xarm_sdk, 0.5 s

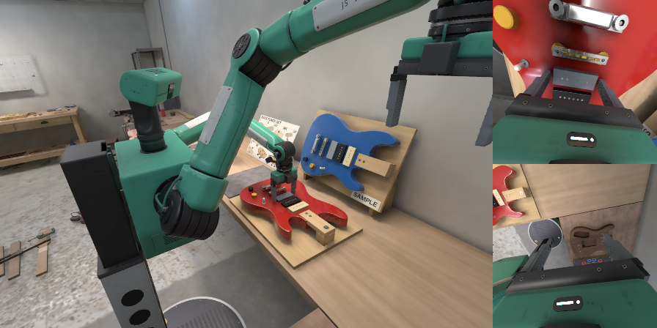R 387 -569 542, 0 0 -100, 0 -100 0, 110. L 540 -12 84, -1 0 -100, 100 0 -1, 95. Base. Camera -19 -737 655, 42 81 -41, 87 -49 -6
right.set_servo_cartesian([387.1, -569.2, 542.5, -179.9, 0.1, 0.0])
right.set_gripper_position(850)
left.set_servo_cartesian([540.5, -11.6, 83.6, -179.6, 0.0, 90.1])
left.set_gripper_position(736)
base.move(0.0, 0.0, 0.0)

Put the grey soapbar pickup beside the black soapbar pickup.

right.set_servo_cartesian([387.0, -569.3, 542.5, -180.0, 0.1, 0.0])
left.set_servo_cartesian([534.8, -7.0, 150.2, -179.7, 0.0, 90.1])
base.move(0.1, -0.1, 0.0)
